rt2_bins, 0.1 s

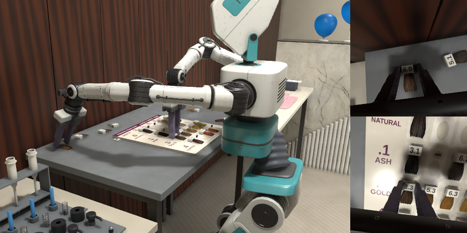R 354 72 20, 0 1 -100, -5 -100 -1, 29. L 731 356 13, 44 -3 -90, -8 -100 -1, 43. Base. Camera -259 1323 524, 42 -86 -29, -90 -44 1

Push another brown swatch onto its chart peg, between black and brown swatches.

0 128 128 129 128 128 128 223 128 128 128 128 128 128 169 128 128 128
